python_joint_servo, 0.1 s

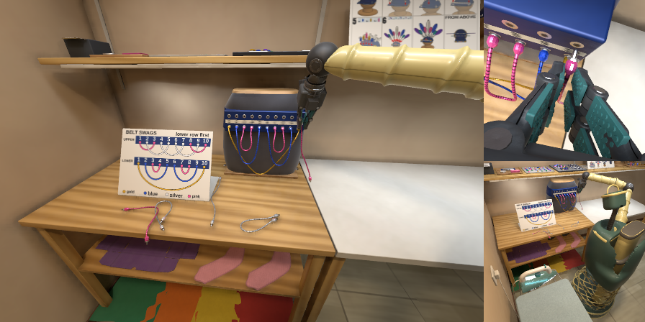R joints 149 51 53 101 -77 -81 56, 754 -357 1115, 43 -12 -89, -27 -96 0, 12. Torso joints 413. Head -9 28. Camera 140 -15 1289, 87 -14 -47, -16 -99 0
arm.servo_j([2.597, 0.894, 0.920, 1.759, -1.351, -1.417, 0.976])
arm.gripper.move(0.012)
torso.move(0.413)
head.move(-0.157, 0.489)

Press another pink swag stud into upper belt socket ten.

arm.servo_j([2.593, 0.889, 0.918, 1.749, -1.352, -1.410, 0.969])
arm.gripper.move(0.009)
